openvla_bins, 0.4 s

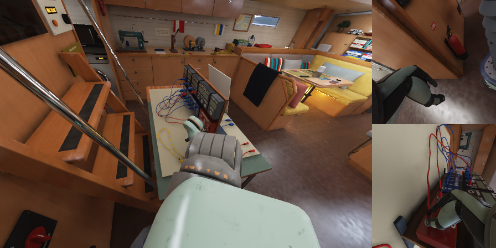R 101 27 745, 62 42 67, -30 -65 69, 2, tips 7 26 104, 15 44 106, 6 38 53. L -265 893 290, -8 74 67, 88 36 -29, 13, tips 13 -21 105, 13 -57 105, 5 -37 62. Base. Head -72 40. Camera 1416, 8 -74 -66

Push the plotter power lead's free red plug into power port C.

127 128 129 128 128 128 0 129 132 126 128 126 126 128 128 128 128 128 128 128 128 128 40 128 128 128 128 128 128 128 128 128 128 128 128 128 128
